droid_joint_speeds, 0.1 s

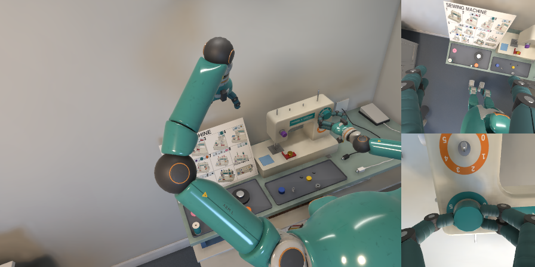R joints 34 65 -38 104 -33 -38 11, 634 -349 219, 100 1 -3, -1 100 0, 35, tips 0 -27 129, 12 25 130, -12 25 130. L joints 150 70 -91 83 -62 110 -36, 424 230 601, 27 6 -96, 14 -99 -3, 126, tips 0 75 145, 12 -74 147, -12 -74 147. Torso joints 473. Base. Camera -249 399 1136, 75 -12 -65, -30 -94 -17

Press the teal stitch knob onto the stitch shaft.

[0.01, -0.04, 0.00, -0.06, -0.03, 0.03, 0.01, 0.84, 0.000, -0.120, 0.060, 0.000, 0.090, 0.040, 0.000, 0.090, 0.040, 0.00, 0.00, 0.00, 0.00, 0.00, 0.00, 0.00, 0.00, 0.000, 0.000, 0.000, 0.000, 0.000, 0.000, 0.000, 0.000, 0.000, 0.000, 0.000, 0.000, 0.00]
